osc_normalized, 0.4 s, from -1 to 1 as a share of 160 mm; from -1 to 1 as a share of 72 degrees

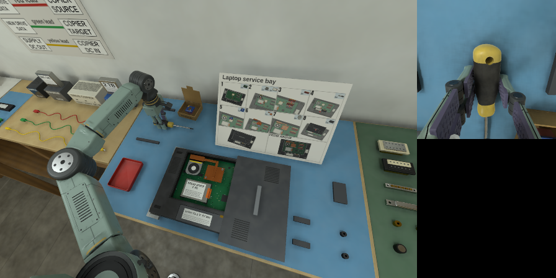R 794 221 882, 0 0 -100, 100 3 0, 32. Base. Camera 342 -226 1562, 50 25 -83, 28 -95 -12

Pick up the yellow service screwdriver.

[0.000, 0.000, 0.033, 0.000, 0.000, 0.000, 1.00, 0.000, 0.000, 0.000]
